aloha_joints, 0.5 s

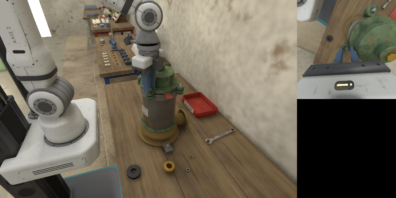R joints 10 -6 128 0 58 -139, 384 -58 297, 0 1 -100, 78 63 1, 22. Torso joints 434. Base. Camera 260 -515 582, 21 79 -58, 96 -26 -2
[0.181, -0.105, 2.240, 0.008, 1.005, -2.435, 0.20, 0.434, 0.000, 0.000, 0.000]

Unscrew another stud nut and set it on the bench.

[0.180, -0.105, 2.241, 0.009, 1.005, -1.240, 0.20, 0.434, 0.000, 0.000, 0.000]
